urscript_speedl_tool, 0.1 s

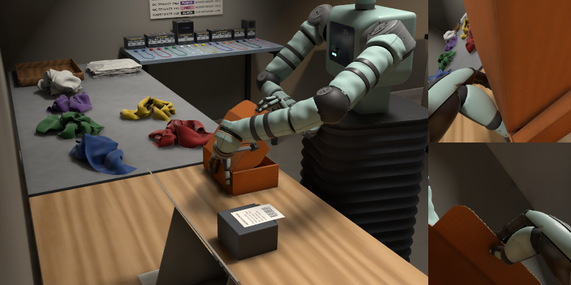R 138 464 1436, -93 14 -35, -13 -99 -5, 0, tips 12 33 103, 18 43 105, 2 43 105. L 10 645 1341, 0 100 0, 41 0 -91, 81, tips 13 11 103, 17 -89 104, 3 -90 105. Base. Camera 686, -1 37 93, 100 2 0

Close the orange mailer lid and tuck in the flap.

speedl(in_tool([-0.002, -0.052, 0.003, -0.10, -0.01, -0.08]), a=5) # right
rq_move(255) # right
set_thumb([0.000, 0.000, 0.000]) # right
set_index([0.000, 0.000, 0.000]) # right
set_middle([0.000, 0.000, 0.000]) # right
speedl(in_tool([0.000, 0.000, 0.000, 0.00, 0.00, 0.00]), a=5) # left
rq_move(2) # left
set_thumb([0.000, 0.000, 0.000]) # left
set_index([0.005, -0.010, 0.000]) # left
set_middle([0.000, 0.000, 0.000]) # left
set_base([0.000, 0.000, 0.00])
